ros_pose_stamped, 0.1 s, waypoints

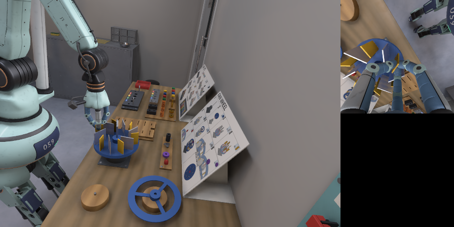R 310 -16 142, 2 -2 -100, -51 86 -3, 0, tips 0 -9 146, 5 4 145, -5 4 145. Base. Camera 607 -606 569, -4 88 -47, 98 12 14
pose: {position: {x: 0.3097, y: -0.0155, z: 0.1416}, orientation: {x: -0.264, y: 0.965, z: -0.011, w: 0.009}}
gripper: {position: 0.0000}
thumb: {thumb_x: 0.0000, thumb_y: -0.0091, thumb_z: 0.1460}
index: {index_x: 0.0050, index_y: 0.0040, index_z: 0.1454}
middle: {middle_x: -0.0053, middle_y: 0.0041, middle_z: 0.1449}
base: {forward: 0.0000, left: 0.0000, turn_left: 0.000}

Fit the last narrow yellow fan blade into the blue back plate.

pose: {position: {x: 0.3096, y: -0.0155, z: 0.1365}, orientation: {x: -0.264, y: 0.965, z: -0.007, w: 0.006}}
gripper: {position: 0.0180}
thumb: {thumb_x: 0.0000, thumb_y: 0.0109, thumb_z: 0.1331}
index: {index_x: -0.0176, index_y: -0.0103, index_z: 0.1258}
middle: {middle_x: 0.0173, middle_y: -0.0102, middle_z: 0.1260}
base: {forward: -0.0007, left: -0.0001, turn_left: 0.000}
